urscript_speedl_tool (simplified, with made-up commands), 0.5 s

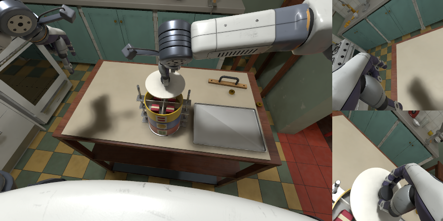R -3 363 382, -1 100 0, -5 0 100, 27, tips 15 25 124, 24 68 125, 7 67 125, -10 42 56, -22 41 51. L -329 317 424, 0 100 0, 28 0 -96, 59, tips 15 4 124, 15 -97 126, 6 -44 74, -10 -40 66, -22 -39 60. Base. Head 7 56. Camera 602, 0 83 56, 100 0 0

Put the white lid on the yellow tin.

right: speedl(in_tool([0.014, -0.077, 0.024, 0.00, 0.02, 0.00]), a=5)
right: rq_move(221)
right: set_thumb([0.000, 0.000, 0.000])
right: set_index([0.000, 0.000, 0.000])
right: set_middle([0.000, 0.000, 0.000])
right: set_ring([0.000, 0.000, 0.000])
right: set_little([0.000, 0.000, 0.000])
left: speedl(in_tool([0.000, 0.000, 0.000, 0.00, 0.00, 0.00]), a=5)
left: rq_move(97)
left: set_thumb([0.000, 0.000, 0.000])
left: set_index([0.000, 0.000, 0.000])
left: set_middle([0.000, 0.000, 0.000])
left: set_ring([0.000, 0.000, 0.000])
left: set_little([0.000, 0.000, 0.000])
set_base([0.000, 0.000, 0.000])
set_head([0.00, 0.00])
